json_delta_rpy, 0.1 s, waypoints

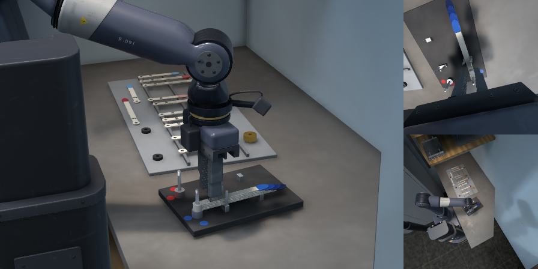R -44 -278 848, 0 0 -100, -99 -14 0, 21. Base. Camera -954 25 1402, 86 -27 -43, -31 -95 -1

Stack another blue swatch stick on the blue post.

{"arm": {"position": {"x": 50.7, "y": -5.9, "z": 30.0}, "rotation": {"roll": 0.1, "pitch": 0.1, "yaw": 0.0}}}
